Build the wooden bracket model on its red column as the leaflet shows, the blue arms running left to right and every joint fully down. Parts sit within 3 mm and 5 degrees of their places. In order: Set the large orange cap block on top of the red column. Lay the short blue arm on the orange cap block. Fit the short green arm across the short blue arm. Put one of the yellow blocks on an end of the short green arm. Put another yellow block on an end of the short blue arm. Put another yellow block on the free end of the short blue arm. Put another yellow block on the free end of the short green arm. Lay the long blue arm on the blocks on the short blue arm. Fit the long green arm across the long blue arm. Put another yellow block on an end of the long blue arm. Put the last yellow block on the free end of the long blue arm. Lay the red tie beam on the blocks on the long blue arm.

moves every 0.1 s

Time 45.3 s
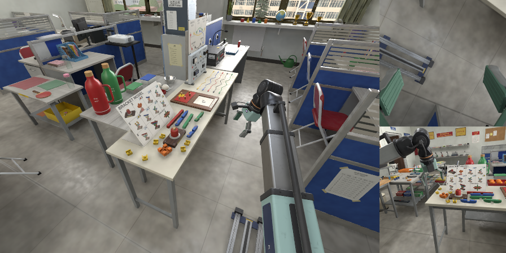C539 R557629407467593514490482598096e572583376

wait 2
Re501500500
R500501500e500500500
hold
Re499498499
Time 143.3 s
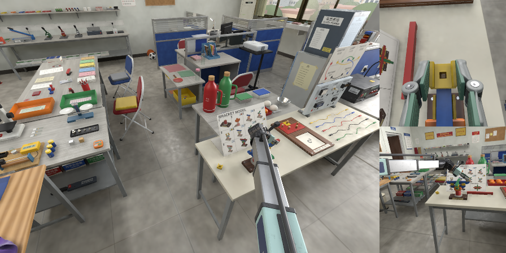C539 R632683445572561533541500409031e586646402

hold
R500500500500500500513
hold
hold
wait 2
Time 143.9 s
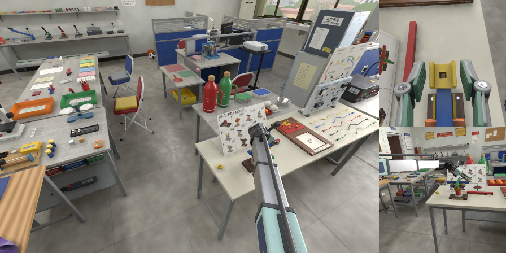C539 R632683445572561533541500409044e586646402

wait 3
R499488500
R496477500500499500506
R478473496500494500500
R458478491499490500500
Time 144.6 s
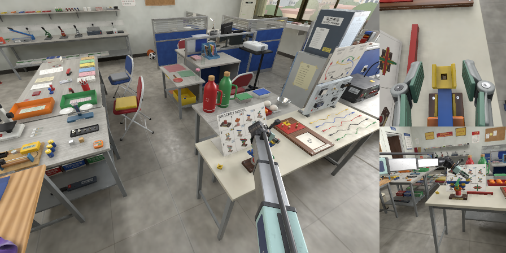C538 R632678441572561532540500408049e584640398

R442486488499486500500
R434493486500484500500
R431499485500483501500
R430501485500482501500
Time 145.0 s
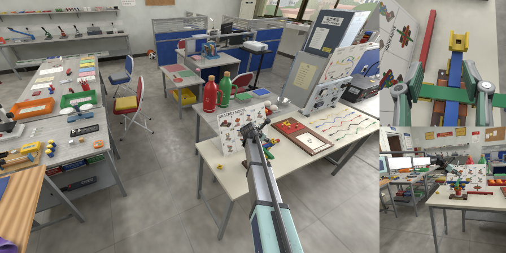C539 R611675441565561545557500418050e570638390

R429502485500482501500
R429503485500482500500
R429506485499482500500
R430509485499482500500
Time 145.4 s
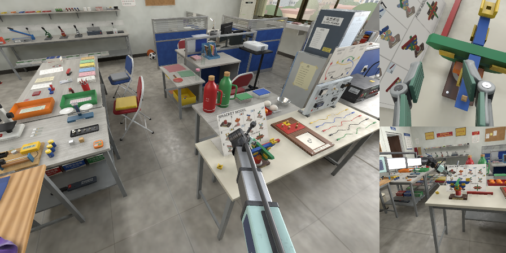C539 R588676436555562556572500430050e556639379

R431514485499483501500
R433520485500483501500
R437529486500484501500
R442538488500485501500
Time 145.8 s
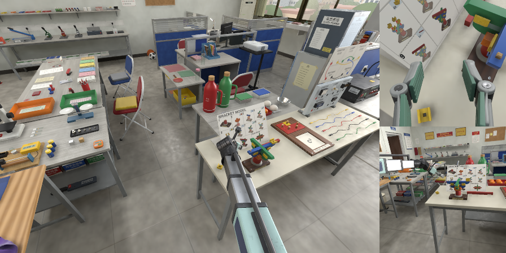C539 R566682431543562565583500445050e543643369

R451548490499488501500
R460556491499490501500
R471561493499493500500
R481561495500495500500
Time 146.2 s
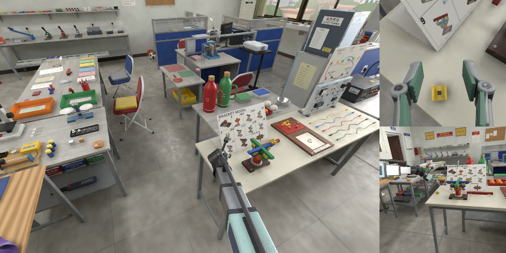C539 R553698428535563570589500455050e535657364

R489554497
R495543499
R499527499
R500514500
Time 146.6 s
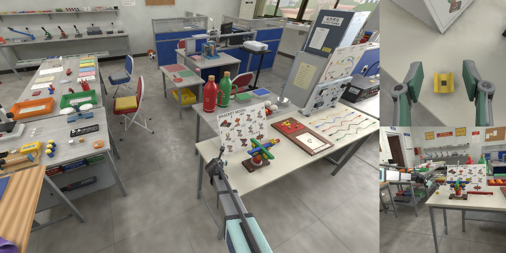C539 R550713428534562571590500457050e533670364

hold
hold
hold
hold
R500507500
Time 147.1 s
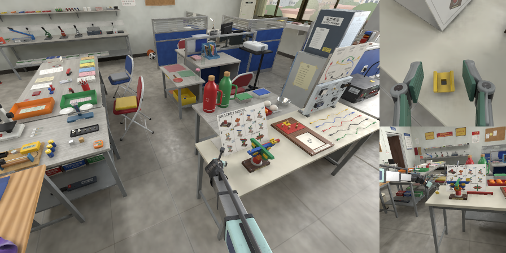C539 R550714428533563570590500457050e533671364

R500515500499500501500
R500522500
R500525500
R500523500
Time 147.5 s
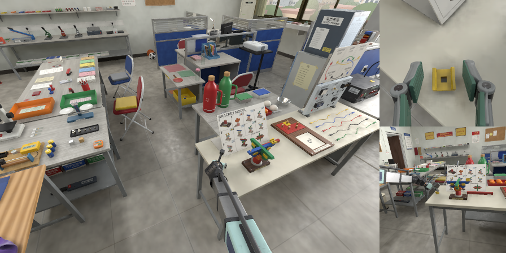C539 R550720428533563570590500457050e534675364

R500520500
R500513500
hold
hold
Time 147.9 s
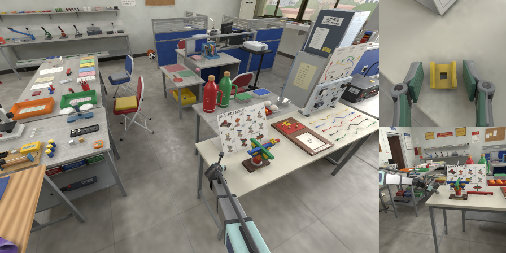C539 R550725428533563570590500457050e534680365

R500501500500500500460
R500501500500500500460
R500501500500500500460
R500500500500500500460
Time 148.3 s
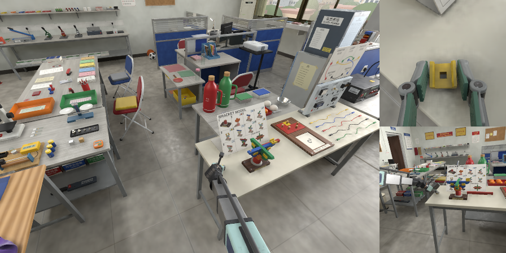C539 R550725428533563570590500457031e534680365

R500500500500500500490
R500500500500500500490
R500500500500500500490
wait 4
R500491500
R500480500
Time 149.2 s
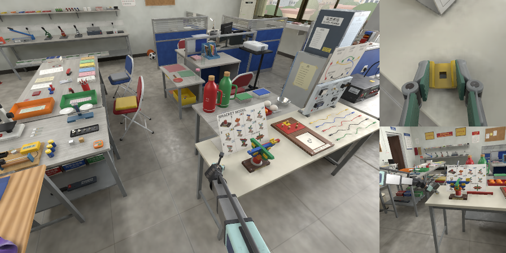C539 R550725428533563570590500457031e534680365

R501464500
R502451500500501500500
R507440500500503500500
R514435500500507500500
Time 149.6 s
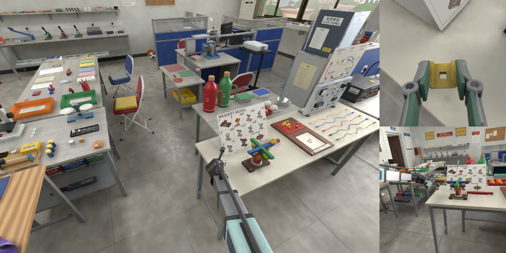C539 R550711428533564570590500457031e534668364

R524435499500512500500
R534438499500517500500
R545445499501522499500
R554453499501526499500
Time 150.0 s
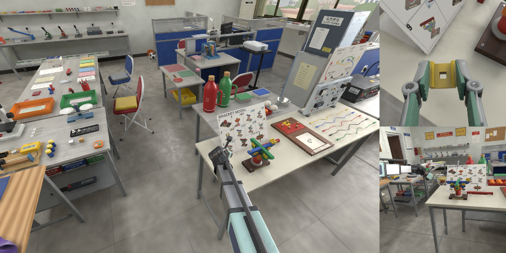C539 R560691427544564563582500443031e537651367

R562461499500530499500
R565467499500532499500
R564474498500531499500
R558482498500529499500
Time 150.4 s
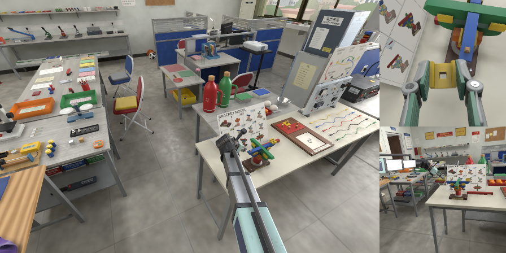C539 R580680427562564546559500420031e545641376

R543494498500522499500
R528503499500514499500
R514506500500508500500
hold
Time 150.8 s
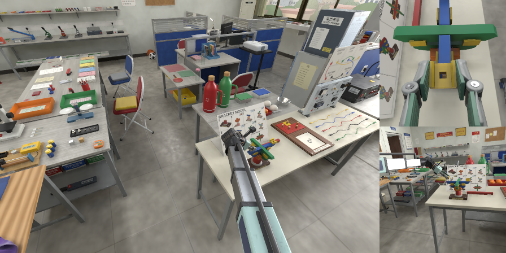C539 R591679426570563533543500409031e551641383

hold
R501501500500500500500
hold
hold
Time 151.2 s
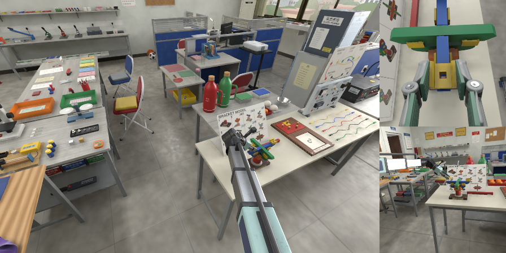C539 R592679427570563532541500409031e551641383

R500503500
R500506500
R500508500
R500508500
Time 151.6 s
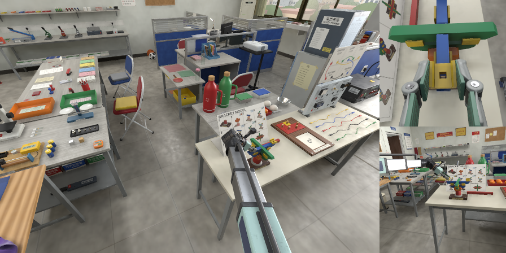C539 R592681427570563532541500409031e551642383

R500507500
R500507500
R500506500
R500505500
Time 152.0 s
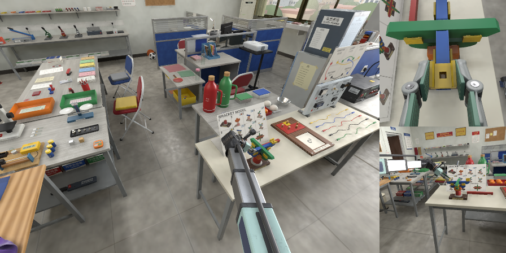C539 R592683426570563532542500409031e551644383

hold
hold
R500501500
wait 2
R500501500500500500513
